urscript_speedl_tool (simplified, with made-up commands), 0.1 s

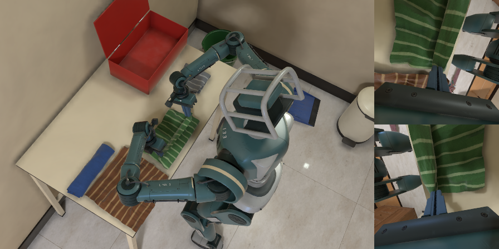R 121 1689 957, 27 92 -27, -82 37 45, 3. L -3 1688 751, 36 93 -8, 81 -35 -46, 2. Base. Camera 1758, 6 88 47, 100 -7 0

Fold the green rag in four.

right: speedl(in_tool([0.001, 0.105, 0.005, 0.10, 0.01, 0.01]), a=5)
right: rq_move(242)
left: speedl(in_tool([-0.003, -0.104, 0.006, -0.12, 0.04, 0.01]), a=5)
left: rq_move(243)
set_base([0.000, 0.000, 0.00])
